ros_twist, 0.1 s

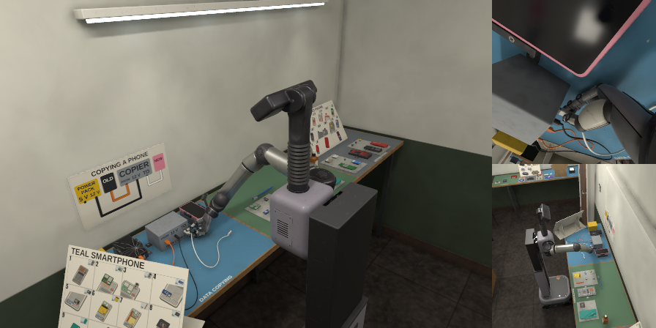R 554 89 43, 29 95 -5, -13 -1 -99, 1, tips 11 31 104, 20 43 106, 6 46 104, -8 36 47. Base. Camera -445 719 917, 63 -64 -44, -73 -68 -5

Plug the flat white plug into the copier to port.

twist: {linear: {x: 0.000, y: 0.000, z: 0.000}, angular: {x: 0.00, y: 0.00, z: 0.00}}
gripper: {position: 0.000}
thumb: {thumb_x: 0.000, thumb_y: 0.000, thumb_z: 0.000}
index: {index_x: 0.000, index_y: 0.000, index_z: 0.000}
middle: {middle_x: 0.000, middle_y: 0.000, middle_z: 0.000}
ring: {ring_x: 0.000, ring_y: 0.000, ring_z: 0.000}
cmd_vel: {linear: {x: 0.000, y: 0.000}, angular: {z: 0.00}}
